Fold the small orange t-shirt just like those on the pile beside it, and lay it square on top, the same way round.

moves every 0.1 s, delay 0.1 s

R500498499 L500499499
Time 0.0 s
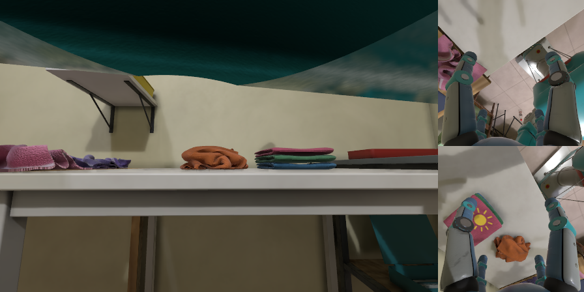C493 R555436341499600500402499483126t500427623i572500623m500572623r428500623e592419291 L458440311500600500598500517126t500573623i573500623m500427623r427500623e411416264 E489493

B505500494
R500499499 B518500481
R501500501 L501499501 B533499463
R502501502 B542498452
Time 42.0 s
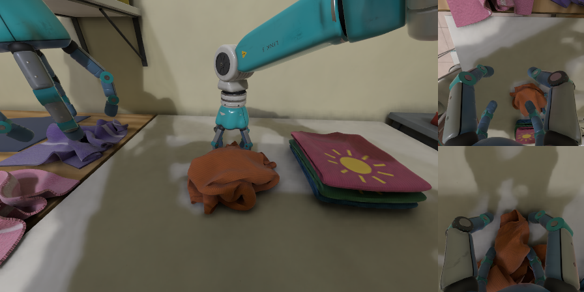C531 R512561348500600500564500423074t500457623i543500623m500544623r456500623e549486290 L456521301508600504436502577073t500543623i544500624m500457623r456500624e390433284 E505531

Rt500505500i495500500m500495500r505500500
Rt500505500i495500500m500495500r505500500
Rt500505500i495500500m500495500r505500500
Rt500504500i495500500m500495500r505500500
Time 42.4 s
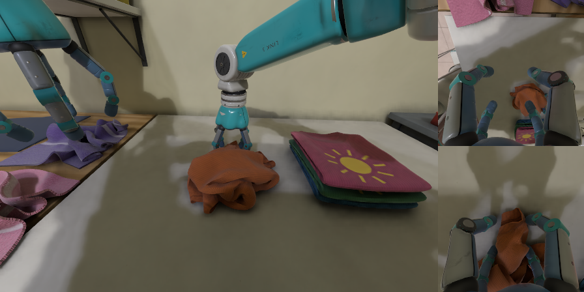C531 R512561348500600500564500423064t500463623i538500623m500540623r461500623e549486290 L456521301508600504436502577073t500543623i544500624m500457623r456500624e390433284 E505531

Rt500504500i495500500m500495500r506500500
Rt500504500i495500500m500495500r506500500
Rt500504501i495500500m500495500r506500500
Rt500504501i495500500m500495500r506500500
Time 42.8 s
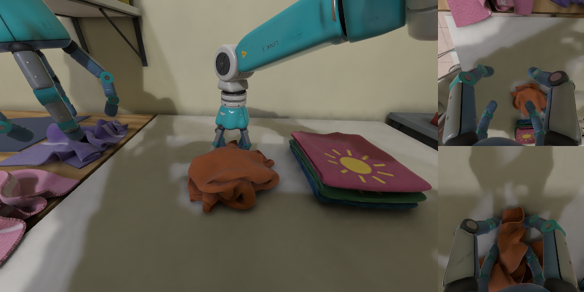C531 R512561348500600500564500423054t500468623i532500623m500536623r466500624e549486290 L456521301508600504436502577073t500543623i544500624m500457623r456500624e390433284 E505531

Rt500505500i494500500m500495500r506500500
Rt500506500i494500500m500495500r506500500
Rt500506500i494500500m500495500r507500500
Rt500506500i494500500m500494500r507500500
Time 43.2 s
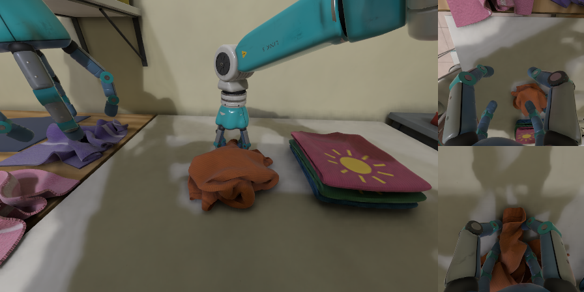C531 R512561348500600500564500423045t500474623i527500624m500532623r471500624e549486290 L456521301508600504436502577073t500543623i544500624m500457623r456500624e390433284 E505531

R500500500t500506500i494500500m500494500r507500499
R500501500t500506500i494500500m500494500r508500499
R499502499t500506500i493500500m500494500r508500499
Rt500506499i493500499m500494499r507500499
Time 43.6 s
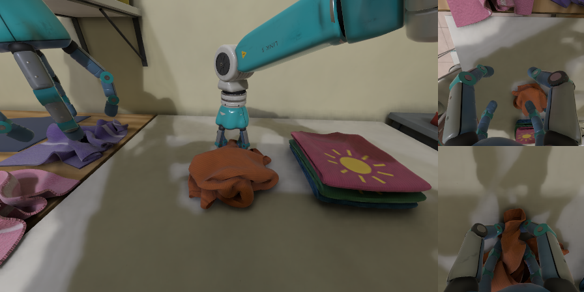C531 R512562348500600500564500423033t500481624i521500624m500527624r477500624e549486290 L456521301508600504436502577073t500543623i544500624m500457623r456500624e390433284 E505531

Rt500506499i493500499m500494499r507500499
Rt500506499i493500499m500494499r507500499
Rt500505500i494500499m500495500
Rt500505500i494500499r506500499
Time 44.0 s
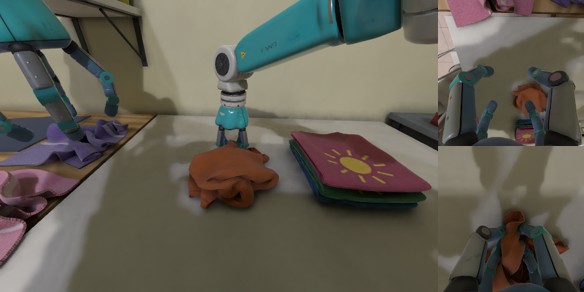C531 R512562348500600500564500423022t500487623i515500624m500523623r484500624e548486290 L456521301508600504436502577073t500543623i544500624m500457623r456500624e390433284 E505531

R500502499t500506499i493500499m500495500r506500499
Rt500504499m500494500r506500499
Rt500501499i498500499r507500499
Rm500493500r507500499
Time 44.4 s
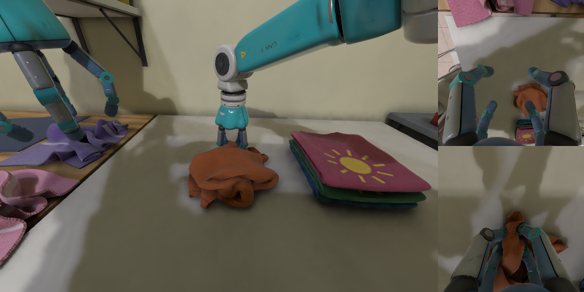C531 R512561349500600500564500423018t500489624i513500625m500521624r486500624e548486290 L456521301508600504436502577073t500543623i544500624m500457623r456500624e390433284 E505531

R500502498m500498499r508500498
Rt500505498i492500497m500495498r506500497
Rt500509496i487500494m500490495r510500494
Rt500511495i484500492m500486494r513500492
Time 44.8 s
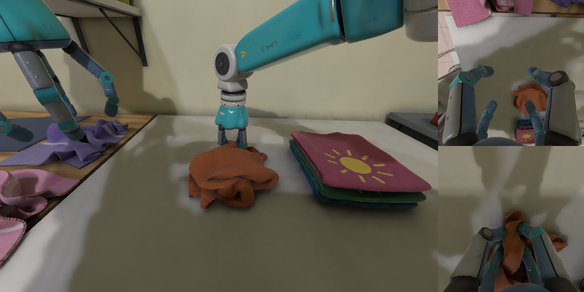C531 R512561348500600500564500423017t500488624i514500624m500519624r489500624e549486290 L456521301508600504436502577073t500543623i544500624m500457623r456500624e390433284 E505531

Rm500487494
hold
R500502499
hold
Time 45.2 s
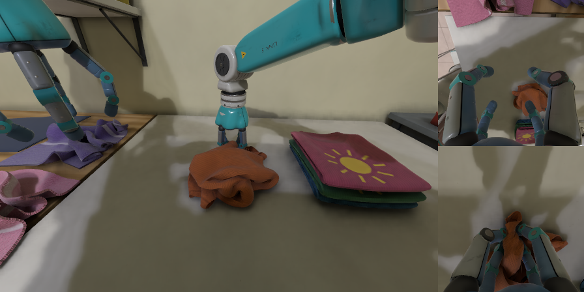C531 R512562348500600500564500423012t500490624i513500624m500516622r491500623e549486290 L456521301508600504436502577073t500543623i544500624m500457623r456500624e390433284 E505531

Rt500509495
hold
hold
hold
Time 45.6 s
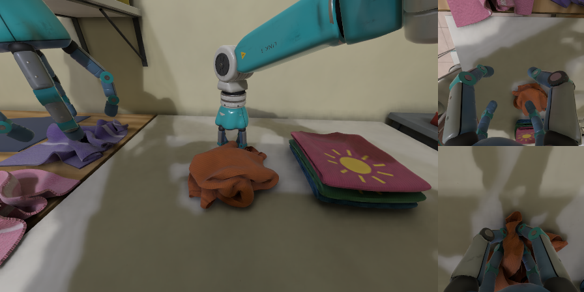C531 R512562348500600500564501423012t500490623i513500624m500516622r491500623e549486290 L456521301508600504436502577073t500543623i544500624m500457623r456500624e390433284 E505531

hold
hold
hold
hold
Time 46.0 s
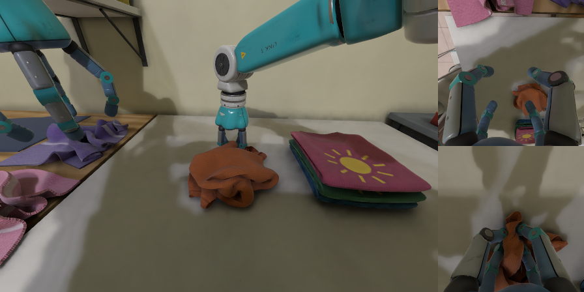C531 R512562348500600500564500423012t500490623i512500624m500516622r491500623e549486290 L456521301508600504436502577073t500543623i544500624m500457623r456500624e390433284 E505531

hold
hold
hold
hold
